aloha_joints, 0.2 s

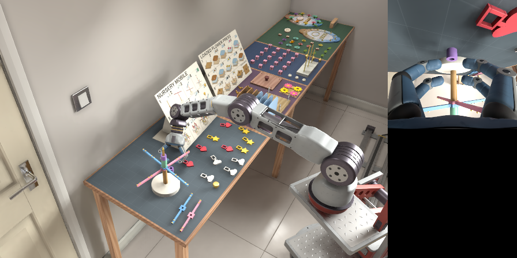R joints 63 76 47 39 79 142, 727 -546 829, 44 51 -74, -76 65 0, 35, tips 18 -25 130, 18 25 130, -18 25 131, -18 -25 130. Torso joints 441. Base. Camera 1164 559 2047, -34 -68 -64, -89 45 0
[1.093, 1.328, 0.812, 0.688, 1.384, 2.486, 0.28, 0.018, -0.025, 0.130, 0.018, 0.025, 0.130, -0.018, 0.025, 0.131, -0.018, -0.025, 0.130, 0.441, 0.000, 0.000, 0.000]

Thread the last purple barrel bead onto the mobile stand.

[1.072, 1.328, 0.850, 0.694, 1.337, 2.487, 0.28, 0.018, -0.025, 0.130, 0.018, 0.026, 0.130, -0.018, 0.025, 0.130, -0.018, -0.025, 0.130, 0.441, 0.000, 0.000, 0.000]
